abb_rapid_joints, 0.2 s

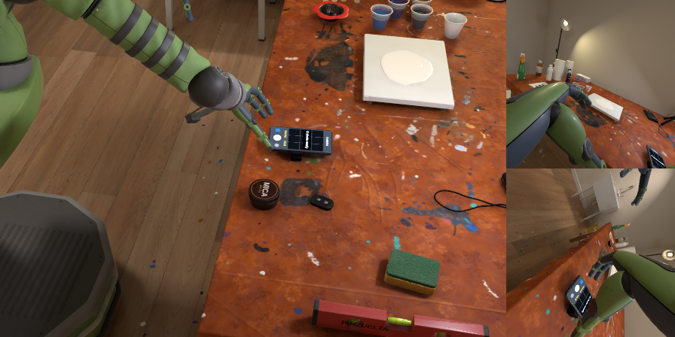R joints -39 59 -36 85 -92 -42 18, 753 73 93, 59 11 -80, -19 98 -1, 100, tips 15 -15 145, 23 100 144, 6 100 144. L joints 0 4 -26 144 -16 -43 44, 562 373 220, 70 -39 -60, -62 -75 -24, 118, tips 15 27 141, 23 -110 144, 6 -110 144. Torso joints 383. Camera 873 -955 953, -10 72 -69, 99 16 2
T_ROB_R: MoveAbsJ [-39.5,59.3,-36.3,85.4,-92.1,-41.8,17.8], vmax, fine, tool0;
T_ROB_R: g_MoveTo 100.1;
T_ROB_R: Set_thumb [15.1,-15.3,144.7];
T_ROB_R: Set_index [23.3,99.8,144.0];
T_ROB_R: Set_middle [6.3,99.8,144.0];
T_ROB_L: MoveAbsJ [-0.3,4.1,-25.6,143.8,-15.8,-43.3,44.4], vmax, fine, tool0;
T_ROB_L: g_MoveTo 118.1;
T_ROB_L: Set_thumb [15.1,27.5,140.9];
T_ROB_L: Set_index [23.2,-110.2,143.8];
T_ROB_L: Set_middle [6.1,-110.3,143.7];
Set_torso [383.2];

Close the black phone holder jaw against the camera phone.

T_ROB_R: MoveAbsJ [-36.5,60.5,-36.1,81.9,-90.4,-42.0,37.5], vmax, fine, tool0;
T_ROB_R: g_MoveTo 118.1;
T_ROB_R: Set_thumb [15.0,-28.1,140.8];
T_ROB_R: Set_index [23.3,110.7,143.9];
T_ROB_R: Set_middle [6.3,110.8,143.9];
